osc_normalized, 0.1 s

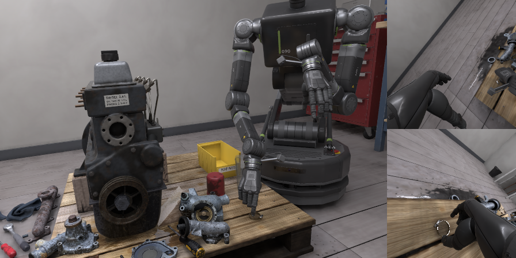R 575 -90 175, 0 0 -100, 100 9 0, 33, tips 15 14 125, 15 79 126, 6 44 74, -10 40 66, -21 39 59. L 452 76 521, -6 -2 -100, -94 -34 6, 96, tips 15 12 123, 21 -106 124, 4 -106 125, -13 -107 122, -28 -104 102. Camera 1428 96 703, -87 -43 -25, -43 90 -5

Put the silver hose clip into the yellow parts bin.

[-0.005, 0.002, -0.043, 0.000, 0.000, 0.000, 0.23, 0.000, 0.000, 0.000, 0.000, 0.000, 0.000, 0.000, 0.000, 0.000, 0.000, 0.000, 0.000, 0.000, 0.000, 0.000, 0.000, 0.000, 0.000, 0.000, 0.000, 0.000, -1.00, 0.000, 0.000, 0.000, 0.000, 0.000, 0.000, 0.000, 0.000, 0.000, 0.000, 0.000, 0.000, 0.000, 0.000, 0.000]
